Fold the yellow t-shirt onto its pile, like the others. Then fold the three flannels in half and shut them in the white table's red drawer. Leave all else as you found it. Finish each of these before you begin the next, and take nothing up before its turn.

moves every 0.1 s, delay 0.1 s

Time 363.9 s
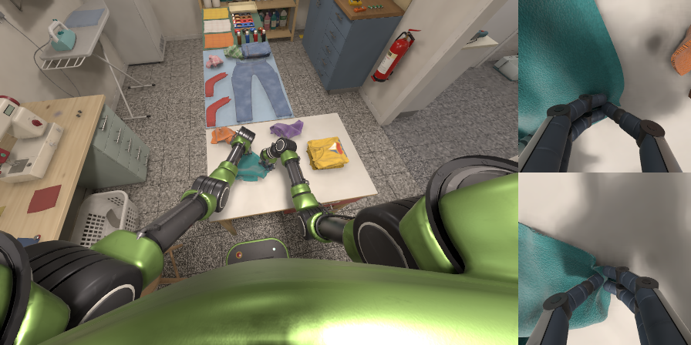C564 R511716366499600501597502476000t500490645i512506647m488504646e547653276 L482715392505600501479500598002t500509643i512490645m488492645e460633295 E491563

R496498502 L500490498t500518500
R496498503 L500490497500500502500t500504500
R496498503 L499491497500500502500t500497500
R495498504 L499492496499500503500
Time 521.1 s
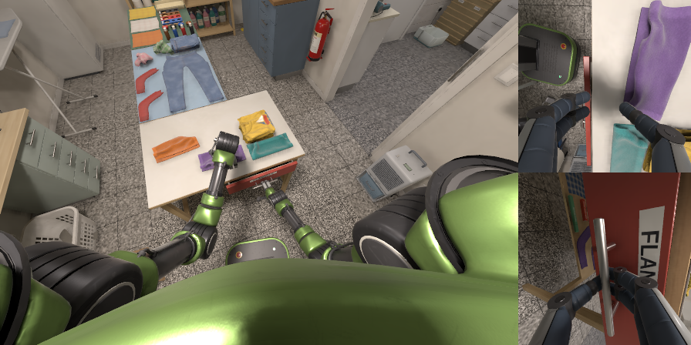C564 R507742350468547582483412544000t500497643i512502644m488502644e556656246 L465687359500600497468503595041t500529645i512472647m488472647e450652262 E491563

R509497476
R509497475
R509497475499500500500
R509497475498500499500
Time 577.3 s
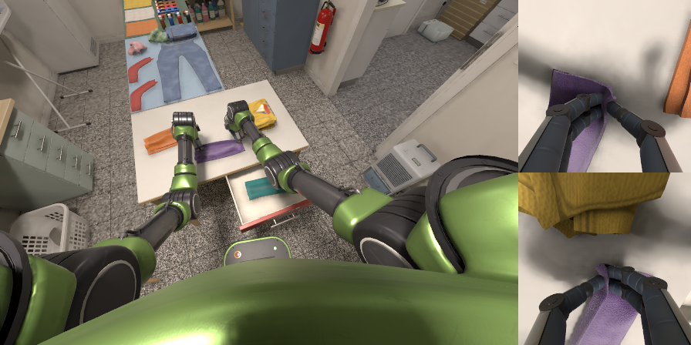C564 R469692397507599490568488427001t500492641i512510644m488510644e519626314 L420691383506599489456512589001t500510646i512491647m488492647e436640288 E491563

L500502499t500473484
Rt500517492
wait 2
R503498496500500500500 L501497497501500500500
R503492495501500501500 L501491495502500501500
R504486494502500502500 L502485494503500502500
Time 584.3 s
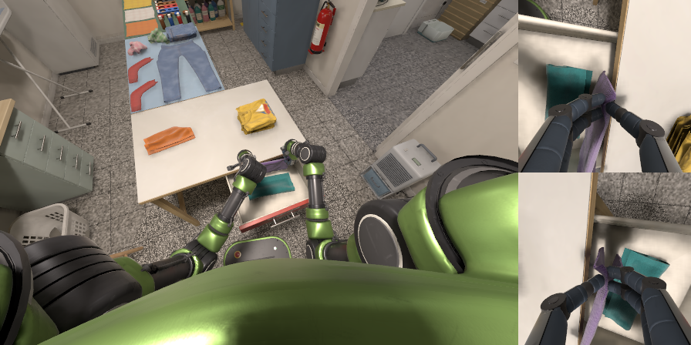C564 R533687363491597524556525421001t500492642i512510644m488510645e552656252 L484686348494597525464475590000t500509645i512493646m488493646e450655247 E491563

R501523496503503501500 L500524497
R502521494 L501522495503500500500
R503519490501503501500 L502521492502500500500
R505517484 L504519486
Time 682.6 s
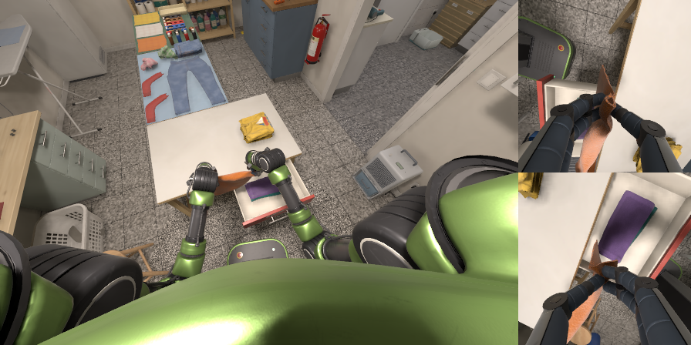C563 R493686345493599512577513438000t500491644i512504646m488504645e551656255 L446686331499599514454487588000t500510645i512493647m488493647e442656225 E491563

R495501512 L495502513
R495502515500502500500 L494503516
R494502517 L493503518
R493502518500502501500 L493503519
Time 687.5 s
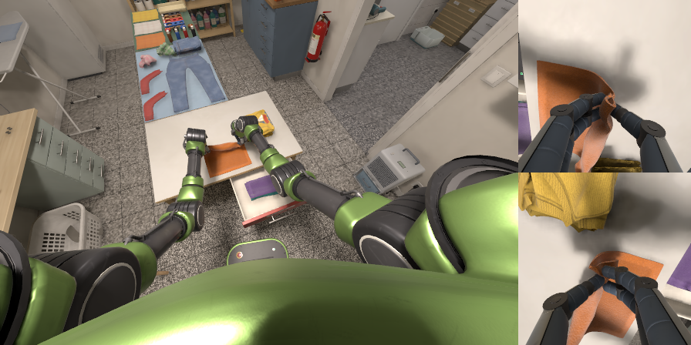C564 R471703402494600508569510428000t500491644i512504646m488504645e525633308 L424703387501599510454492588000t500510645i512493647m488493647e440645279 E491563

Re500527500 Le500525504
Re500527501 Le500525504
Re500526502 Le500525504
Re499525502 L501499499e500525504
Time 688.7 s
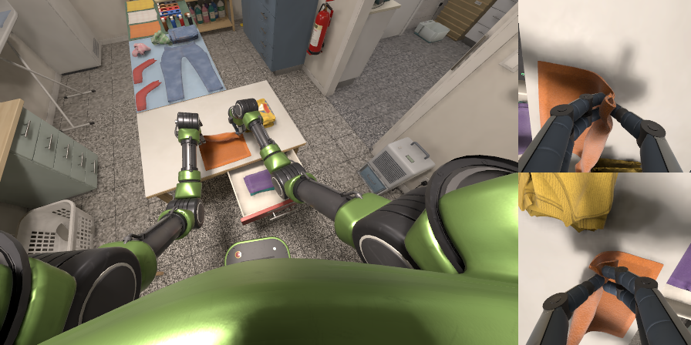C564 R471682402494600508569510428000t500491644i512504646m488504645e525634307 L424682387501600509454492588000t500510645i512493647m488493647e439644281 E491563

hold
R502502498498500499500 L501501498499500500500
R502503497497500499500 L502503497498500499500
R502505496496500498500 L503505495496500499500
R502506495495500498500 L503507494495500498500
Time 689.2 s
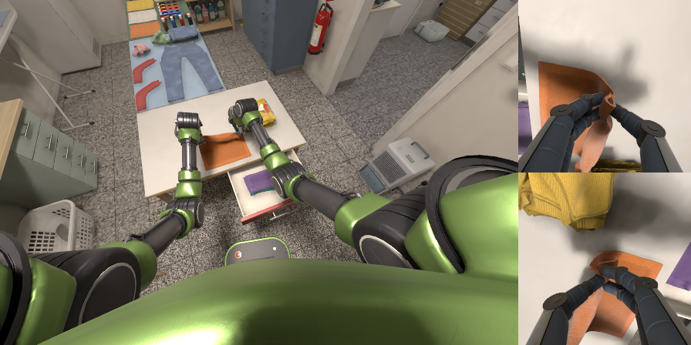C564 R471682402495600506569508428000t500491644i512504646m488504645e525633308 L424682387501600508454493588000t500510645i512493647m488493647e439644282 E491563

R503508493494500498500 L504508492495501498500
R504509492493501498500t500524486 L504508491494501498500
R504509491493501498500 L504509490493501498500
R504510491492501498500 L504509490493501498500
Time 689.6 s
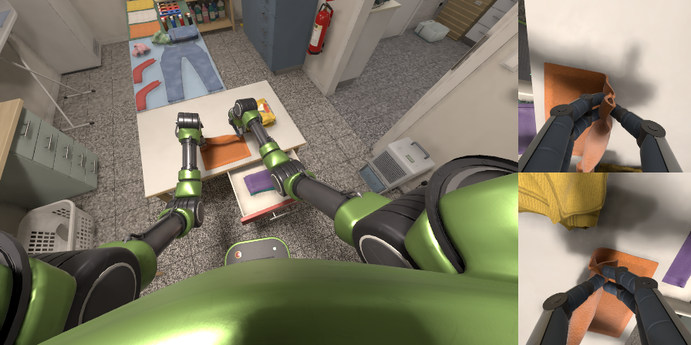C564 R472685400497600500569502427000t500491644i512504646m488504645e525632309 L425685384503600503454499589000t500510645i512493647m488493647e439644282 E491563

R504509490493501498500 L504509489493501498500
R504509489493501497500 L504509488494501497500
R504509488493501497500 L505509488494501497500
R504509488494501498500 L505509488494501498500
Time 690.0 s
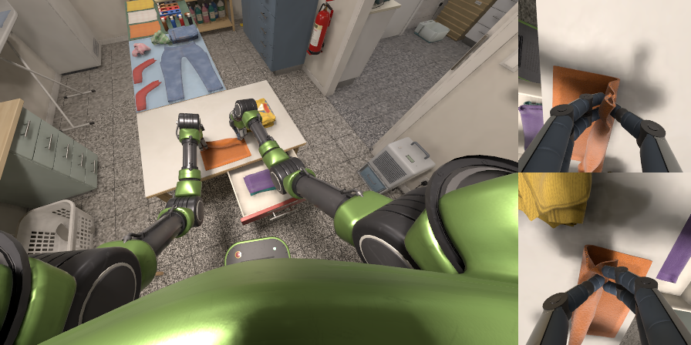C564 R473688397499600492568495427000t500491644i512504646m488504645e524631310 L426688381505600495455507589000t500510645i512493647m488493647e439643283 E491563

R504508489494501498500 L505508488494501498500
R505507489495501498500 L504507489495501498500
R504506490496500498500 L504505490496500498500
R504504491496500499500 L503504491496500499500
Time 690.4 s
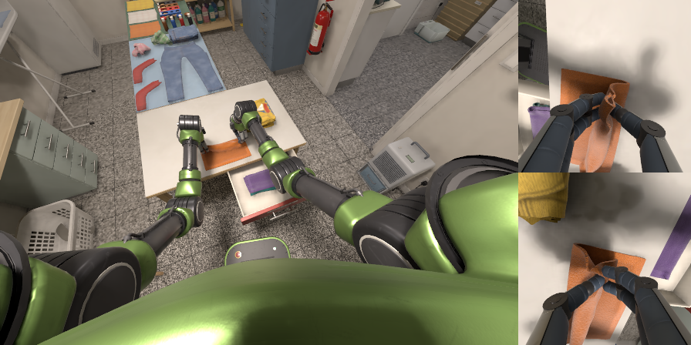C564 R474691393502599485567488426000t500491644i512504646m488504645e524630311 L428691378508599489456514589000t500509645i512493647m488493647e439644282 E491563

R503503493
R502501496 L502501496
hold
hold
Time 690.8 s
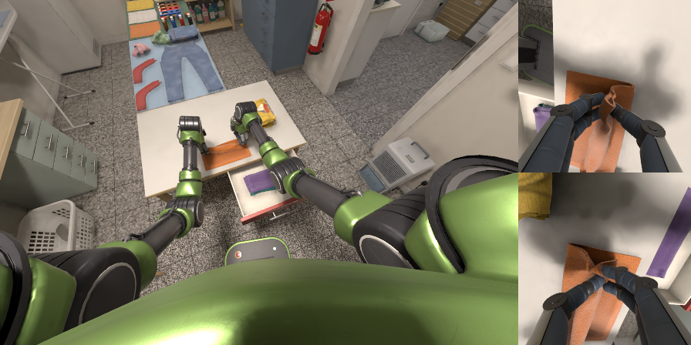C564 R475692391503598482566485427000t500491644i512504646m488504645e524630311 L429692376509599485457517588000t500509645i512493647m488493647e439644282 E491563

hold
R501498498499500499500 L500500498499500499500
R502498496498500499500 L500500498498500499500
R502498494497500498500 L500500498497500498500
R503498493496500498500 L501499497496500498500
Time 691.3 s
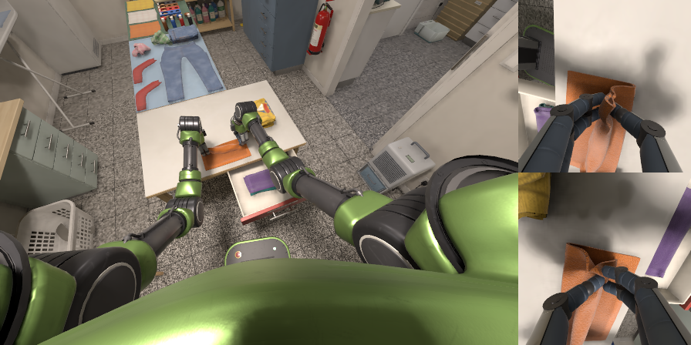C564 R475692391503598481566484427000t500491644i512504646m488504645e524630311 L429692375509598484457518588000t500509645i512493647m488493647e439644282 E491563

R503498493495500498500 L501499497495501498500
R503497492495501498500 L501499497495501498500
R503497492495501498500 L501500496495501498500
R503497492495500498500 L501500496495500499500
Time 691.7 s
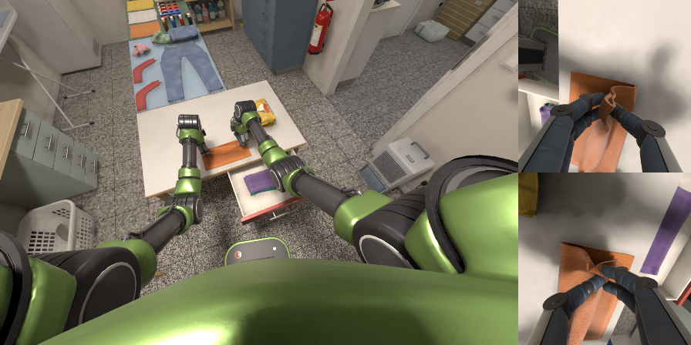C564 R476692389505597476566479428000t500491644i512504646m488504645e523629312 L429692374512597479458524588000t500509645i512493647m488493647e439642284 E491563

R503498493495500498500 L501500497496500499500
R503498494 L501500497496500499500
R502498496497500499500
hold
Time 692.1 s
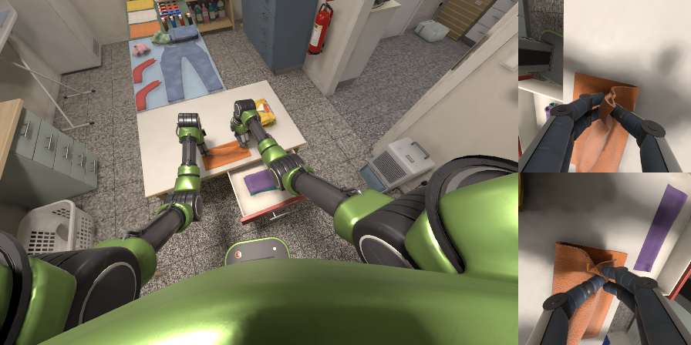C564 R477691387507596471565474429000t500492644i512504646m488504645e523628312 L429693374513596475458528586000t500509645i512493647m488493647e438641286 E491563

hold
R501499498500500500500
R501499499
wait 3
R500497500501500501500 L500497500501500500500
R500495501502500501500 L500496502502500501500
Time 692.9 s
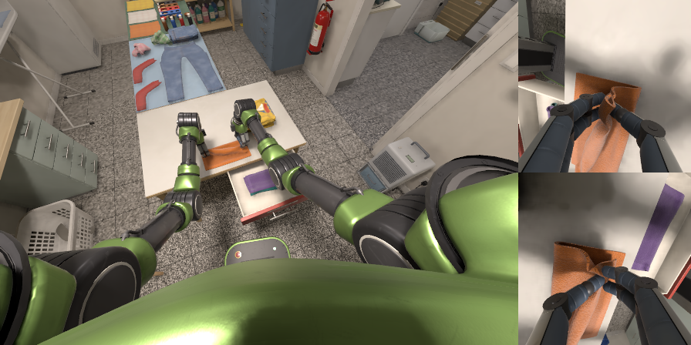C564 R477691386508595470565473429000t500492644i512504646m488504645e523628313 L429693373513595473458530586000t500509645i512493647m488493647e438641287 E491563

R499494503503500501500 L499494503503499501500
R499493504504500501500 L499493503504499501500
R498492505505499502500 L499493504504499502500
R498492506505499502500 L499493505504500502500
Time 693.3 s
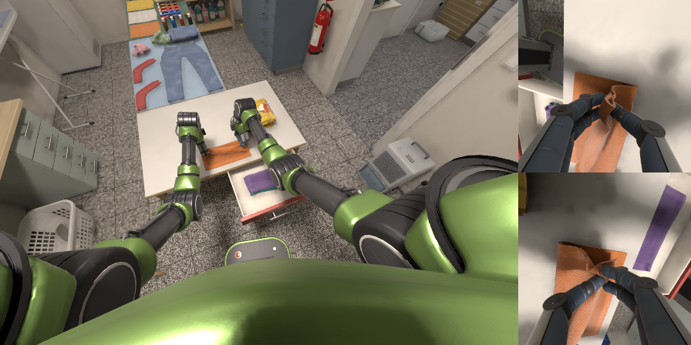C564 R477690388506596473565475428000t500492644i512504646m488504645e523628312 L429692374513596476458527586000t500509645i512493647m488493647e438641286 E491563

R497492507505499502500 L499493505505500502500
R497491509505499502500 L498492506505500502500
R497492509506500503500 L498492507506499502500
R496492510506500503500 L497493508506499502500
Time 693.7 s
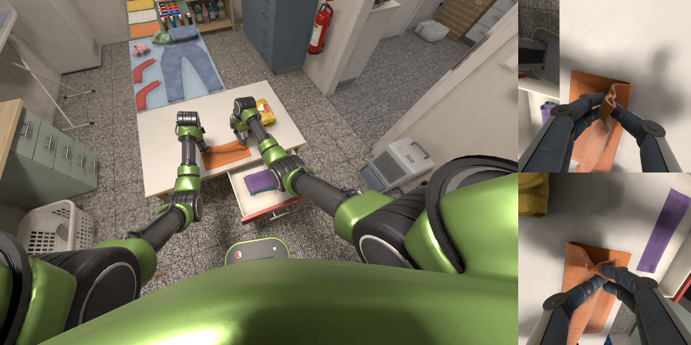C564 R476688390505597478566480428000t500491644i512504646m488504645e523629312 L428690376511598481457522588000t500509645i512493647m488493647e438641286 E491563

R496493511507500503500 L497494509506499502500
R496494512507499502500 L497495510506499502500
R495495515507499502500 L496495513506499502500
R494496517506499502500 L495496515505500502500
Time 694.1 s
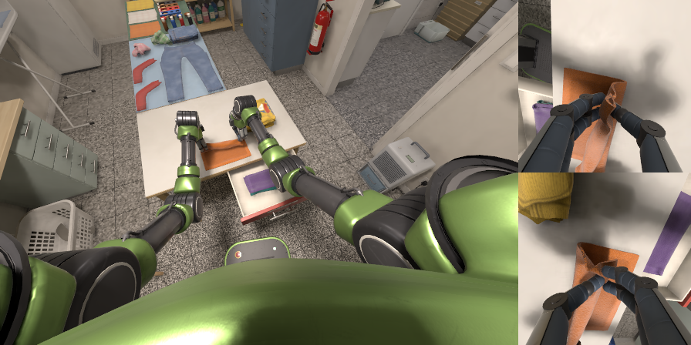C564 R474685394502599485567488427000t500491644i512504646m488504645e523629312 L427688380509599487456515588000t500509645i512493647m488493647e438642285 E491563

R493496518506500503500 L494496516505500502500
R494497517506500503500 L494497516505500502500
R496497513505500502500 L495497513506500502500
R498499507 L497498510506500502500
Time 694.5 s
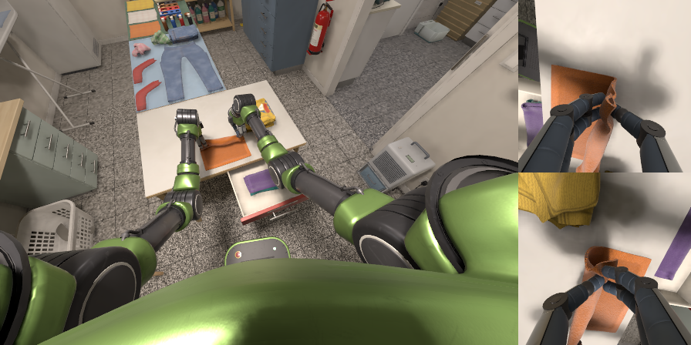C564 R472685400499600491568494427000t500491644i512504646m488504645e523627314 L425687385507600493455509589000t500509645i512493647m488493647e438640287 E491563

R500502499499500500500 L499500504502500501500
R502505493496500499500 L500503500498501500500
R504507488494500498500 L502506496495501498500
R506509486494500497500 L503509494494501498500
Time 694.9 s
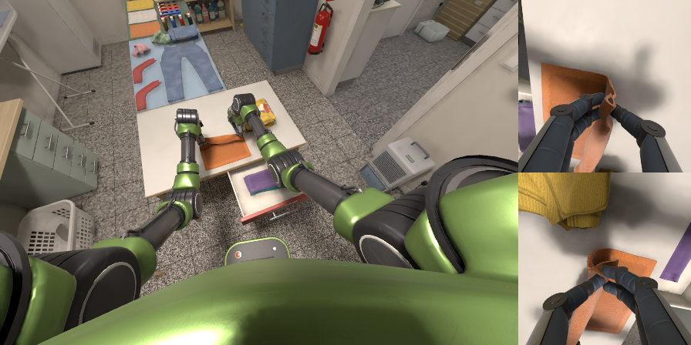C564 R471685401499600492568495427000t500491644i512504646m488504645e522626315 L424687387505600496455506589000t500509645i512493647m488493647e438640288 E491563

R506508486493500497500 L503509492494501498500
R505508486494501498500 L503508491494501498500
R505506486494501498500 L503507490494501498500
R505506487494501498500 L504506490495500498500
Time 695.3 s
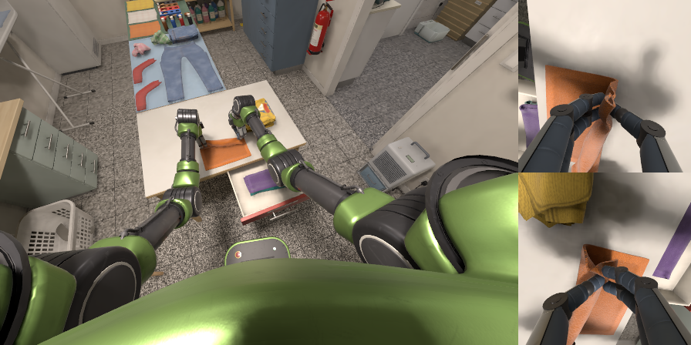C564 R473688397502599485567488427000t500491644i512504646m488504645e522625315 L425690385508599489457513589000t500509645i512493647m488493647e438639289 E491563

R505505488494500498500 L504505491495500498500
R505504489494500498500 L504504491496500498500
R504503490495501498500 L504504491496500498500
R504503490496501498500 L504503491496500499500
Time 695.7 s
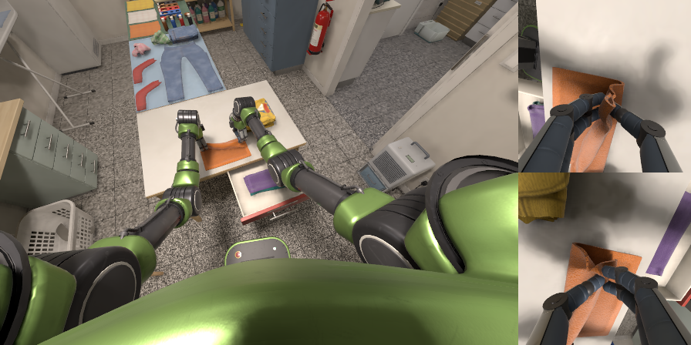C564 R474690394504598478567481428000t500491644i512504646m488504645e522625315 L426692383510598484457519588000t500509645i512493647m488493647e438639290 E491563

R504503490496501498500 L504503492496500499500
R503502491 L503502492497500499500
R503501494498500499500 L502501495498500499500
R502500496
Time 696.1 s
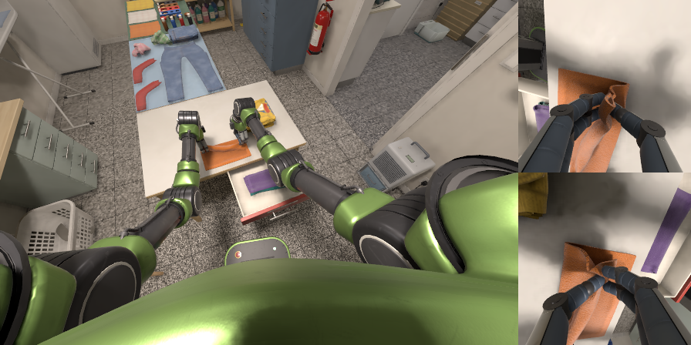C564 R475691391506596474565477428000t500492644i512504646m488504645e522626315 L427693380511597479458523587000t500509645i512493647m488493647e438639290 E491563

L501499498
hold
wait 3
R501499498t500523487i500480489m500485492 L501499498t500473484i500523488
R502499497t500512493i500492495m500496497 L502499497t500485491i500511493m500510493
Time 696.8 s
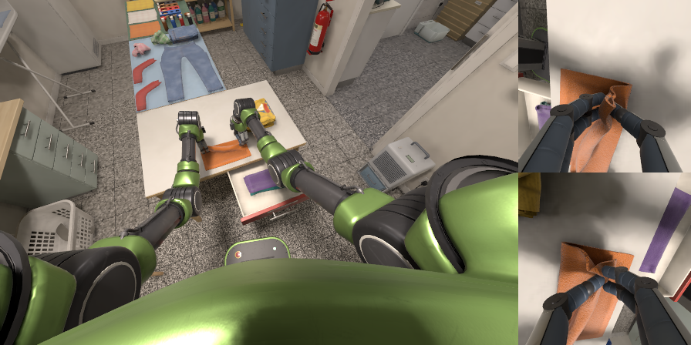C564 R476692390506596473565476428000t500492644i512504646m488504645e522626315 L427694379512597479458524587000t500509645i512493647m488493647e438639290 E491563

R503498496t500488500i500515500m500517501 L502498496t500510499i500487499m500487499
R504498495t500472502i500529501m500530502 L503498495t500526501i500476500m500473500
R504498496t500468502i500528501m500529502 L503498494t500531501i500475500m500473500
R504498496i500525500m500523501 L503498494t500525501i500475500m500475500
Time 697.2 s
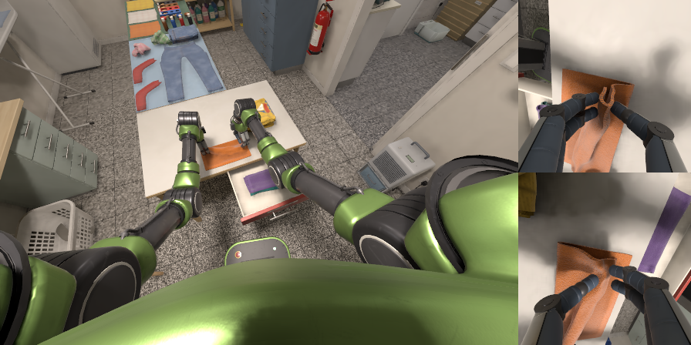C564 R476691389506596473565476428028t500476645i512521647m488522646e523627314 L428693378512597479458524587027t500523645i512479647m488479647e438639289 E491563

R503498496t500490500i500513499 L502498495t500511499i500486499m500488499
R503498496m500505500 L502498495t500503500i500493500
R503498495i500502500 L502498496m500499500
R504498496 L503498495
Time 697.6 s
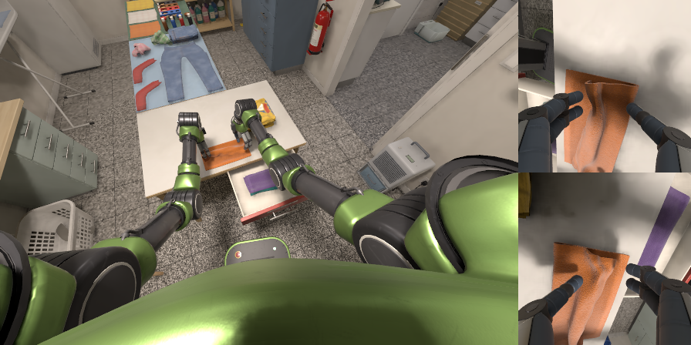C564 R477691388506596473565476428060t500460645i512538646m488538647e523628313 L428693377512597479458524587061t500540645i512462647m488462646e438640287 E491563

R504498496 L503498495
R504498496 L503498495
R503498496 L502498495
R503498496 L502498495
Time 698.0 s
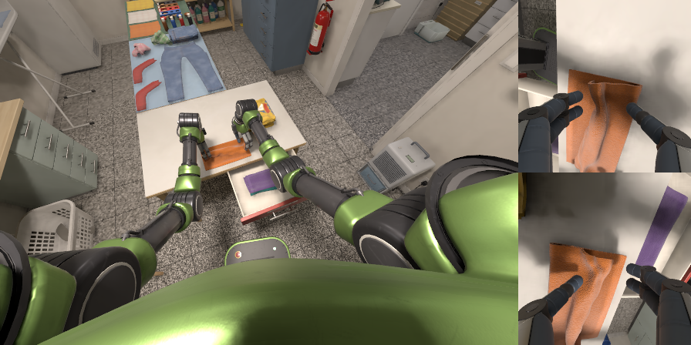C564 R478691387506596473565476428061t500460646i512538647m488538647e524630311 L429693376512597479458524587061t500540645i512462647m488462646e438641286 E491563

R504498496 L502498495
R504498495 L503498495
R504498496 L503498495
R503498496 L503498495
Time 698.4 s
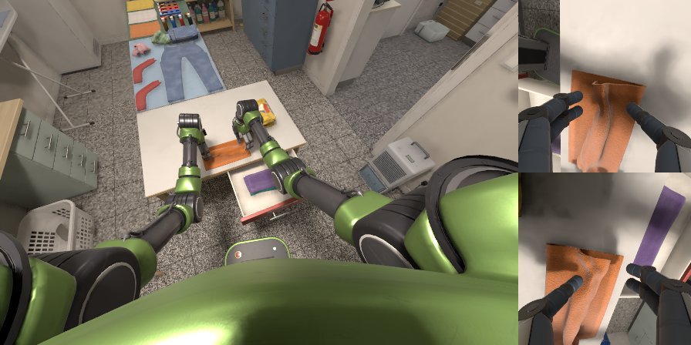C564 R479690386506596473565476428061t500460646i512538647m488538647e525631310 L430692375512597479458524587061t500540645i512462647m488462646e439642285 E491563

R503498496 L502498495
R503498496 L502498495
R503498496 L502498495
R503498496 L502498495
